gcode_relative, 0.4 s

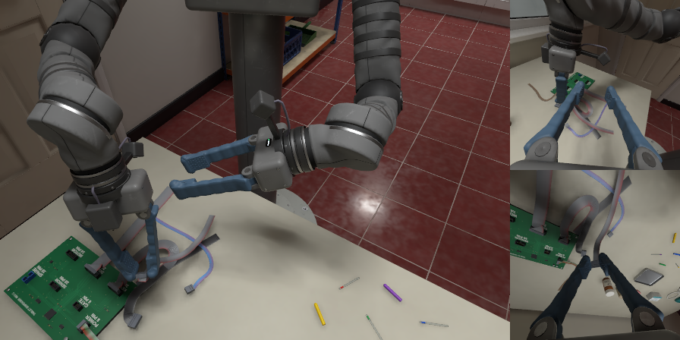R 679 -65 110, 20 15 -97, -27 96 9, 16. L 569 -10 209, 10 -93 -35, -99 -7 -9, 44. Camera 913 159 593, -69 -13 -71, -17 98 -1

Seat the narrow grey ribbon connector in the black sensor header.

T1 G91 G1 X-20.4 Y-25.1 Z55.7 A5.3 B10.9 C-29.9 S13.7
T2 G91 G1 X-0.3 Y-4.0 Z-0.1 A-0.4 B-0.6 C0.0 S44.0
